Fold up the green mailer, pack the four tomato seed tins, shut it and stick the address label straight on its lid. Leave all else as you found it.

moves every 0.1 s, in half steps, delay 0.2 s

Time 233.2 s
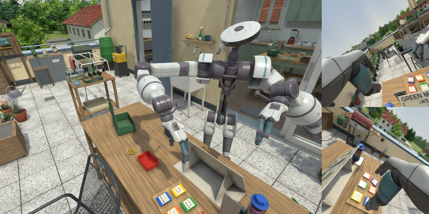C529 R521657407500600501551500414102t522499653i529619656m505624654e468588536 L602615383475592469557540572023t521472653i523412654m509446593e720646440

R489610484t500507500i500492500m500489500e507546476
R492612490t500506500i500490500m500489500e507546482
R496612494i500496500m500495500e507546484
R498604498i500496500m500495500e507542486
R500572502i501496500
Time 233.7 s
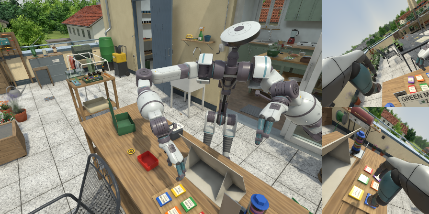C529 R517688402500600500551500414073t522513653i529607655m505606654e471601527 L602614383475591468557540572023t521472653i523412654m509446593e720645439

R500522498t500504500i500497500m500498500
R500496498t499500500i500500499m500499500
Rt499500500i500499500
Rt500498500
hold
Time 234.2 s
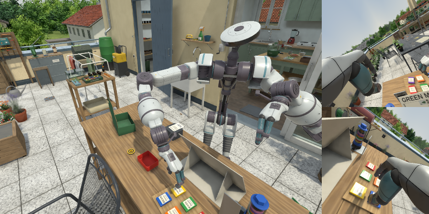C529 R517697402500600500551500414069t521514653i530604654m506603654e472605526 L602615383475592469557540572023t521472653i523412654m509446593e720646439

hold
hold
hold
hold
hold
hold
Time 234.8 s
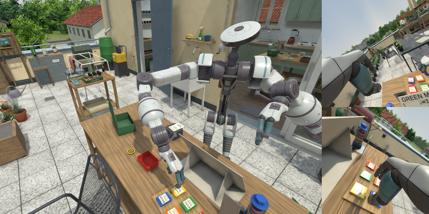C529 R517697402500600500551500414069t521513653i530603655m506603654e471605526 L602615383475592469557540572023t521472653i523412654m509446593e720646439

hold
R498498498
hold
R500498500
hold
R502506502
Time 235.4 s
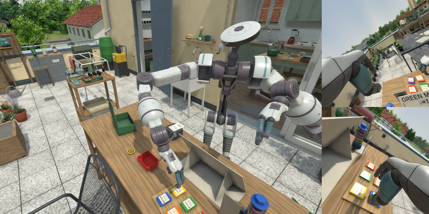C529 R517697402500600500551500414069t521513653i530603655m506603654e471605526 L602615383475592469557540572023t521472653i523412654m509446593e720646439

R512534506
R522564509
R529582513498500500500e510528488
R526580511e510526488
R518580507e511532486
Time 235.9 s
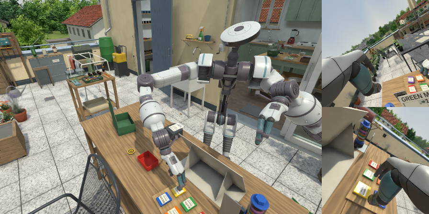C529 R520706403500600500551500414069t521513653i530603655m506603654e472608525 L602615383475592469557540572023t521472653i523412654m509446593e720646439

R512584506e513540483
R502564502
R500536498
R500520500
R502512502
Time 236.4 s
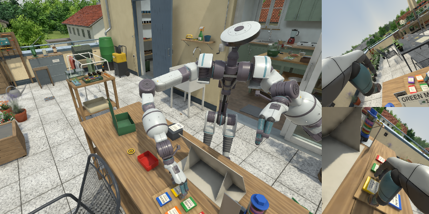C529 R523724405500600499551499414069t521513653i530603655m506603654e475616521 L602615382475592469557540572023t521472653i523412654m509446593e720646440

hold
hold
hold
R498502500
R498506500
R500500500
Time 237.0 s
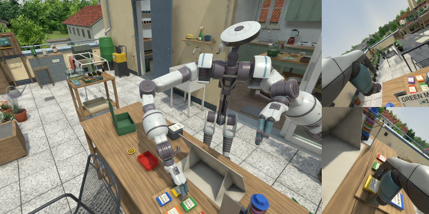C529 R524726405500600499551499414069t521513653i530603655m506603654e476618521 L602615383475592469557540572023t521472653i523412654m509446593e720646440

hold
hold
hold
hold
hold
Rt500502500i500499500m500498500
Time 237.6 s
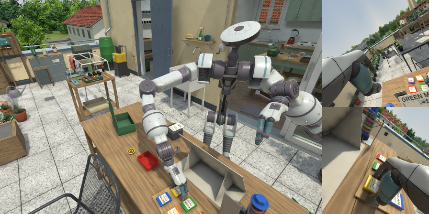C529 R524726405500600499551499414069t521513653i530603655m506603654e476618521 L602615383475592469557540572023t521472653i523412654m509446593e720646440

Rt500505500i500495500m500495500
Rt500509500i500492500m500492500
Rt500511500i500490500m500490500
Rt499500500i500499500m500499500
Rt500503500i500497500m500499500
Rt500509499i500495499m500498499
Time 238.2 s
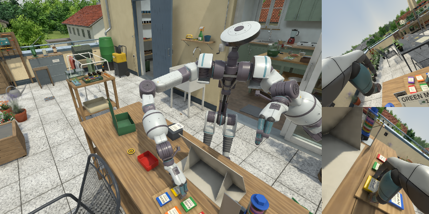C529 R524726405500600499551499414053t521521653i530594655m506594655e476618521 L602615383475592469557540572023t521472653i523412654m509446593e720646440

Rt501515498i500490498m500494499
hold
Rt501514498i500490499m500494499
hold
hold
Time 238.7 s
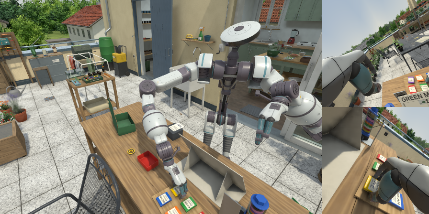C529 R524726405500600499551499414050t521522653i530593654m505593654e476618521 L602615383475592469557540572023t521472653i523412654m509446593e720646440

hold
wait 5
R500456500
R498412502
R484386507e477442533
R469396521e476446541
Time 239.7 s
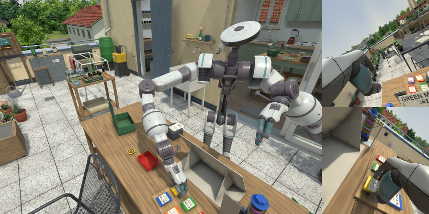C529 R524721405500600499551499414050t521522653i530592655m505593654e475617522 L602615382475592469557540572023t521472653i523412654m509446593e720646440

R445416532502502500500
R426438541502504500500
R410454546500506500500
R406462550500506500500e477486573
R406466552500506500500e479484571
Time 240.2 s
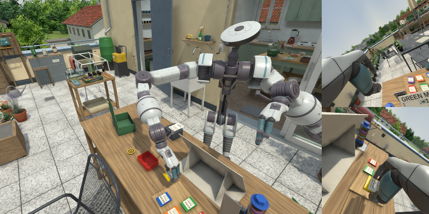C529 R511699412499600499549500413050t521522653i530592655m505593654e468605534 L603615382475592469557540572023t521472653i523412654m509446593e720646440

R410468556502506500500e483488571
R416478565502506500500e485494577
R421480573500506500500e487492585
R429490585500506500500e490494590
R440498594502506498500e492496592
